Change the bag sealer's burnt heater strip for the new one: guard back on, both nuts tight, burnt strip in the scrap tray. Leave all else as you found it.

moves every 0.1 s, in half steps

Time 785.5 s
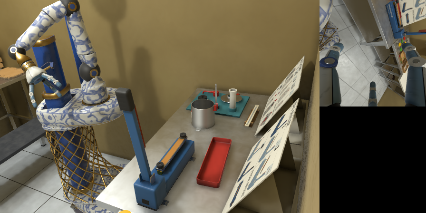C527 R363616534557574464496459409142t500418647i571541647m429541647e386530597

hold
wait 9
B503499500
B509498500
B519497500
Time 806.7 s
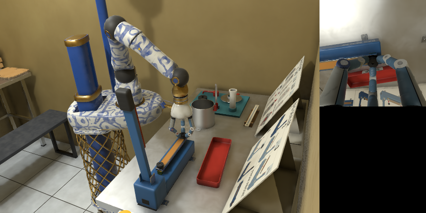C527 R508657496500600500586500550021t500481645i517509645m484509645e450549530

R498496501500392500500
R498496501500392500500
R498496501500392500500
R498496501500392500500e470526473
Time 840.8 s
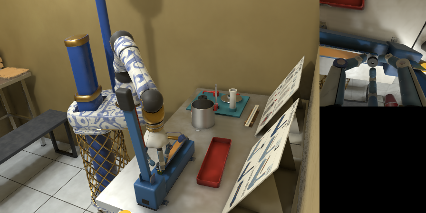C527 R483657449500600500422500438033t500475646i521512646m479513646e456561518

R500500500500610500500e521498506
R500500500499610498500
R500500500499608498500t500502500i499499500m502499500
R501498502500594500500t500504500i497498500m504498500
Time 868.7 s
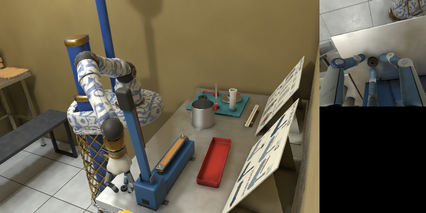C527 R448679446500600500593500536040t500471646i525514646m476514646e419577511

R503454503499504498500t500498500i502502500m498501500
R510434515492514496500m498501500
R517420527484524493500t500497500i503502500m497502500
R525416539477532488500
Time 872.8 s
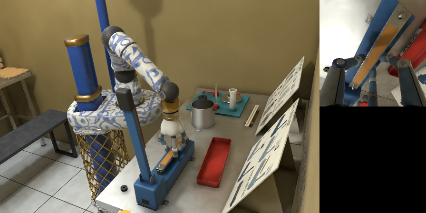C527 R497661472500600500589500454038t500472647i522514647m478514647e447557521

R500500500t500503498i498498498m503497498
Rt500507496i496495496m506494496
Rt500509496i496495496m507493496
Rt500510497i495494498
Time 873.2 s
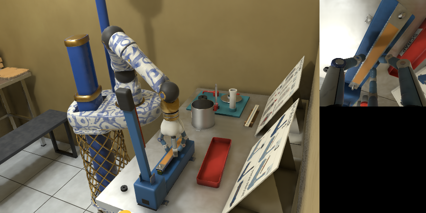C527 R497661472500600501589500454034t500472646i519513645m480513645e447557521

Ri496494498
Rt500509497i497494498m504493498
Rt500509497m503493498
R500496500
R500486500i498493498
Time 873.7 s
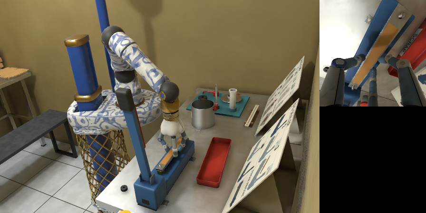C527 R497661472500600501589500454033t500472646i519513645m481512645e447557521

R500470500
R500450500
R494436502497500500500i494496497m506495497
R476434512489500493500
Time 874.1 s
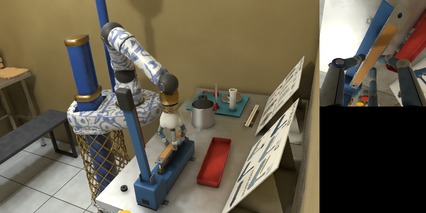C527 R497651472501600500589499454033t500472647i519512645m481512645e446553525

R453442525481498487500e447438577
R434458536476498481500i497495498m504495498
R425482538476500481500
R431522536485500489500
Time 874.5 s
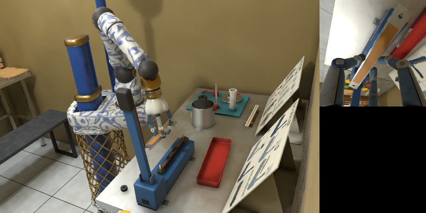C527 R487643476511598486588484456030t500472647i517513644m483513645e436540544

R439560530499500498500i498494499m503494498
R458584519512500508500
R475594510520500515500
R488590507521500516500i497495498m504495498
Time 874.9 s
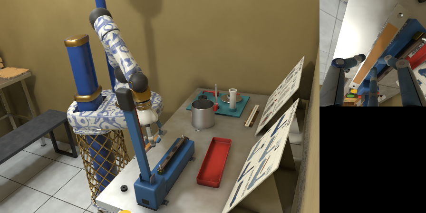C527 R476658482510599489589486456030t500472647i517512645m483512644e434543539

R491582505518502516500
R493568504513502513500
R494556502509500508500e509536454
R497542503e503528469
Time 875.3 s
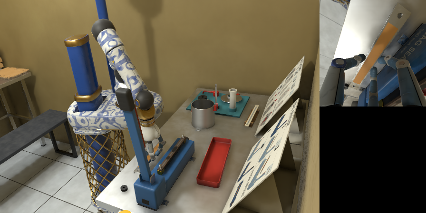C527 R474672483501600499589498455030t500472647i517512644m484513644e437551527

R498530501501500502500
R501516502
hold
hold
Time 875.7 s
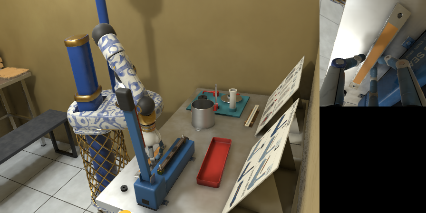C527 R474678484500600500589500455030t500472647i517512644m484513644e438554524

hold
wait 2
R500502500m502494498
R499506498
R500508497
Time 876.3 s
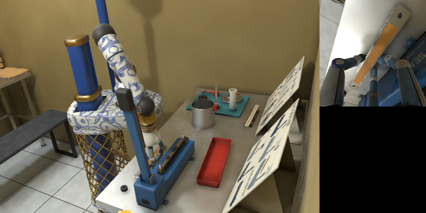C527 R474679483500600500589500455030t500472647i517512644m484512644e438554524

R500508500
R501508502
R500508500
R500498500
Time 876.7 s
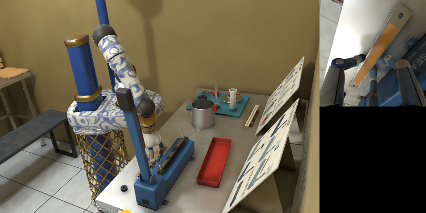C527 R474680484500600500589500455030t500472646i516513644m484513644e438555523

R500498500m503495498
hold
hold
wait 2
Rt500508498i498496499
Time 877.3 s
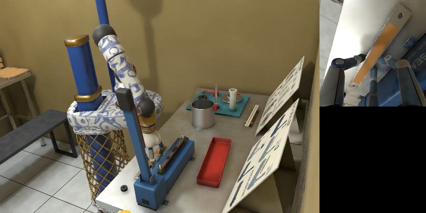C527 R474680484500600500589500455030t500472646i516513644m484513644e438555523

R500498500t500503498i503499500m497499500
Rt500495500i512504502m488504502
Rt500491500i516506502m484506502
Rt500490501i515506502m485506502
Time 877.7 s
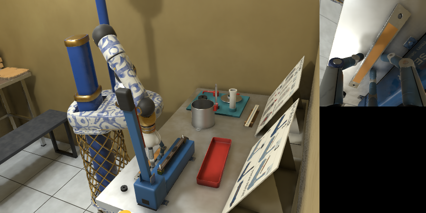C527 R474679483500600500589500455045t500468646i525515646m475515646e438555523

Rt500494500i508504501m492504501
hold
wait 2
R500478500
R501454502499500498500t500502500i498499500m501499500
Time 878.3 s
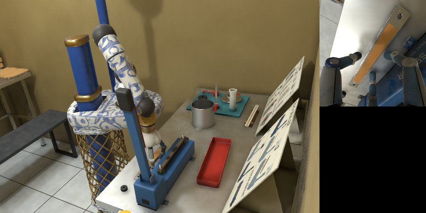C527 R474679484500600500589500455060t500462646i533519647m467519647e438554524

R502428506492500496500t500503500i495497499m505497499
R506414511485502491500t500502500i498499500m502499500
R510408515479502487500t500501500i498499500m502499500
R517408517474500485500t500505499i494497499m506497499
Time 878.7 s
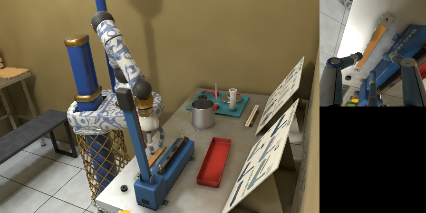C527 R475663485505600492589492454054t500464646i530517646m470517646e436542539

R536416512480500488500t500504500i497498500m503498500
R556430506489500493500i497498499m504498499
R577460493506500501500t500500501i500500501m500500501e518504488
R588488487518500509500t500501500i498499500m502499500e524532434
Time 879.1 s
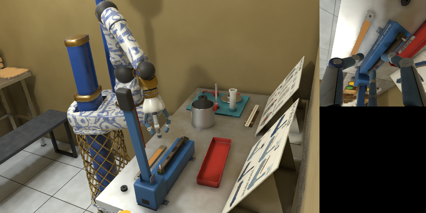C527 R484647486511597480588481456046t500468646i527515646m474515646e439537549

R581508482524500514500t500505498i494496498m506496498
R568516485521498513500t500501500i501500500m499500500
R551516489516498510500i502501501
R536512491514500507500
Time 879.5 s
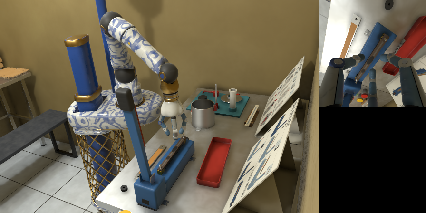C527 R500649483501600497589497455043t500469646i526514646m475514646e446546533

R519506495
hold
hold
R500498500
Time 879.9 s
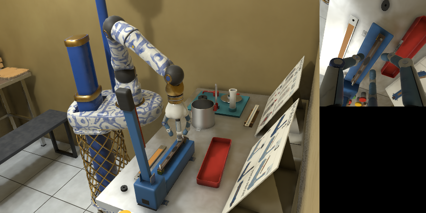C527 R502650483500600500589500454046t500469647i527515647m473515646e448549530

hold
hold
hold
R492506484499500498500
R483512467497500497500
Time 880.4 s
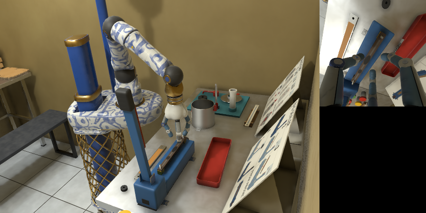C527 R502651481501600499589499454046t500469647i527515647m473515646e448549530

R478520454499500496500
R475526451499500496500
R481534461497500497500
R489536478
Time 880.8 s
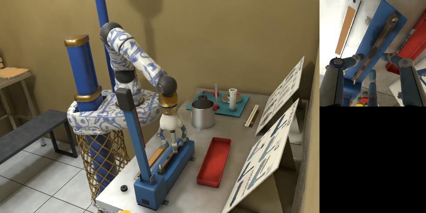C527 R498657472503600499589496454046t500469647i527515647m473515646e446554524

R496532493
R499524498499500498500
R498514501
hold
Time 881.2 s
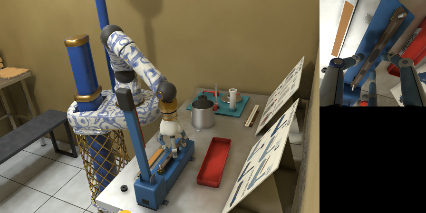C527 R497661472504600498589496454046t500469647i527515647m473515646e446556522

hold
Rt500503500i497498500m502499500
Rt500508500i492496500m507496500
Rt500512500i489494500m510494500
Rt500512500i489494500m510494500
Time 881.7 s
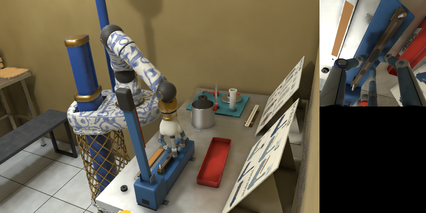C527 R497661472504600498589496454029t500477647i519511647m480511647e446556522

Rt500511500i495497499m511494500
Rt500499499i494497499m505498500
Ri495497499m505497499
Rt500507497i495496498m504497497
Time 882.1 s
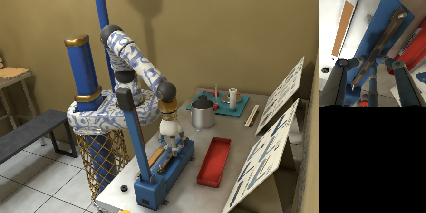C527 R497661472504600498589496454020t500477647i513509647m487509647e446556522

Rt500513497i493495496m507495496
hold
R502500499
Rt500510496
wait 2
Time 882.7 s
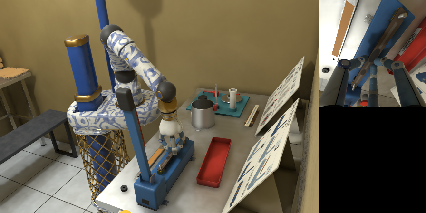C527 R497661472504600498589496454013t500479648i509508644m491508645e446556522

R502486499
R502470499
R503446500e490482516
R507430502496500498500e489474525
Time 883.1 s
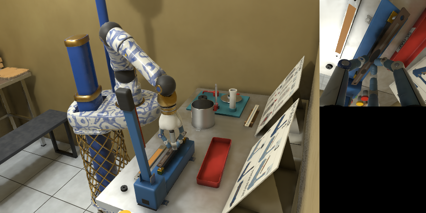C527 R497653472504600498589495454013t500481647i508509645m492509645e445553525

R524434507488502492500
R543446511479502481500
R558464514474502478500
R570482515474502478500
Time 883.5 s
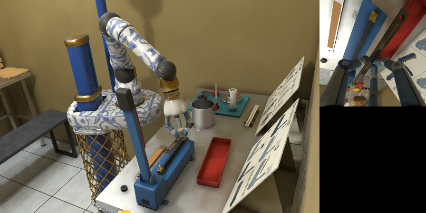C527 R507643473516597482586477455012t500481647i508509645m492509645e444546534

R582514515484498484500
R588540516498492494500
R584558511508490504500
R571562511515488509500
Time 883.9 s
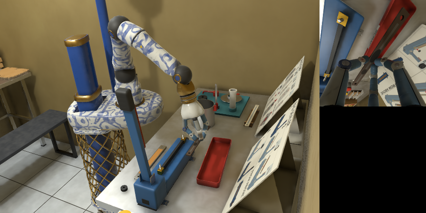C527 R523650476520596482587474459012t500481647i508509645m492509645e453549530

R556558508516490510500
R545548504513490510500
R535538505511492507500
R527528504507496505500
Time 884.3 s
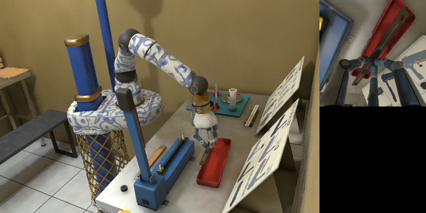C527 R533662478514599494592485463012t500481647i508509645m492509645e463561521

R513514503504498502500
hold
R500500500
hold
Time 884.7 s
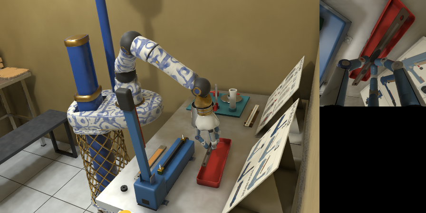C527 R534663478513599495592486464012t500481647i508509645m492509645e465563520

hold
hold
R515514493
R531530487e524536483
R534546488e528544480
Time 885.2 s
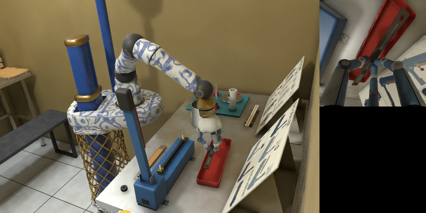C527 R538666477513599495592486464012t500481647i508509645m492509645e468567518

R521552491e524540483
R510548497e518530488
R503536497e509518492
R500520500e505508496
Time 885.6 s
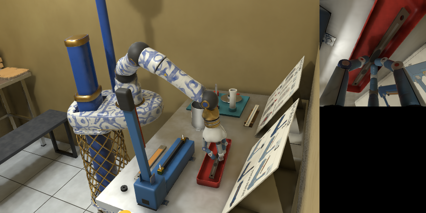C527 R540675475513599495592486464012t500481647i508509645m492509645e471574515

Re502502499
hold
hold
hold
R500502500
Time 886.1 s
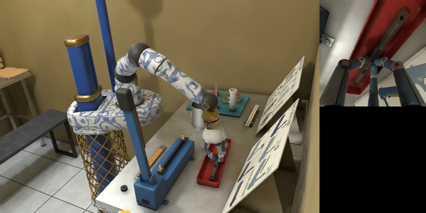C527 R540677475513599495592486464012t500481647i508509645m492509645e472574515

R500506500
R500508500
R500508500
R500508500
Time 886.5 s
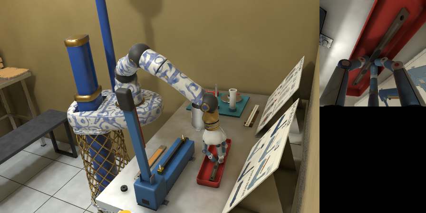C527 R540678475513599495592486464012t500482647i508509645m492509645e472575514

R500498500
R500498500
hold
hold
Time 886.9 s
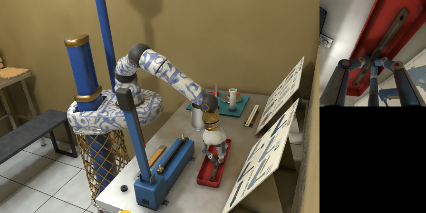C527 R540678475513599495592486464012t500482647i508509645m492509645e472574515

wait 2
R500498500i498495498
Rt500504498i501497499m498497499
Rt500498499i508501501m492501501
Rt500493500i513504502m488503502
Rt500493500i513504502m487503502
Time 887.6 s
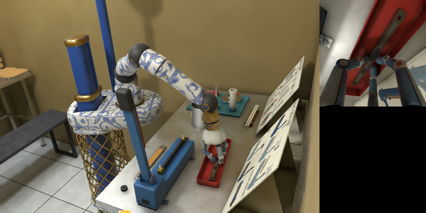C527 R540678475513599495592486464021t500480646i514510646m486510646e472574515

Ri509503501
Ri504501500m496501500
Ri501500500m499501500
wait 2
R500474500
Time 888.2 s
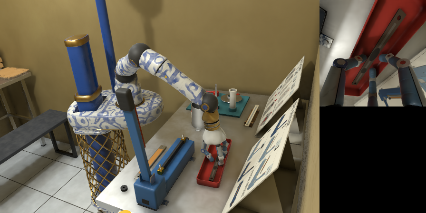C527 R540678475513599495592486464035t500474647i522513647m478513647e472574515

R504448505t500499500i501500500m499500500
R522430518497500497500
R545432533495500491500t500498500i502501500m498501500
R569446549493500488500t500499500i501501500m499501500
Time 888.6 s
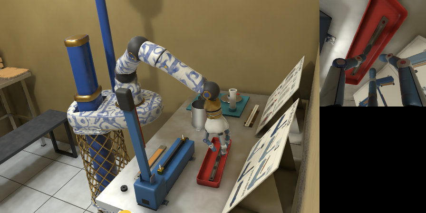C527 R545665479516598493592482464037t500473647i523513647m477513647e472567519

R581464560493500485500t500498500i502501500m498501500
R587472565492500484500m499501500
R586474567492500484500t500498500i502501500m498501500
R585478572494500487500e538490534
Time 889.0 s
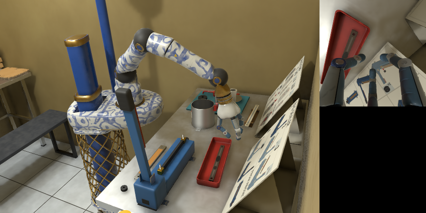C527 R563659492526596487589471465041t500471647i525514647m475514647e479562527

R582484578497500490500e542496533
R574490584499502496500t500499500m499501500e546500537
R569494591502504499500t500499500i501501500
R565500594503504503500
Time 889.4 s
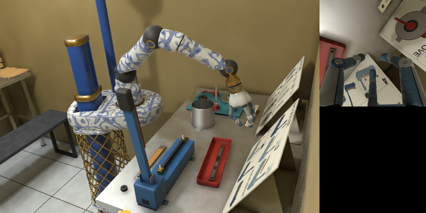C527 R579656509530594486587467464044t500470647i526515647m474515647e488562535

R559506597505504506500
R554510601506504511500
R550512602509504514500t500499500m499500500
R547514604510504515500
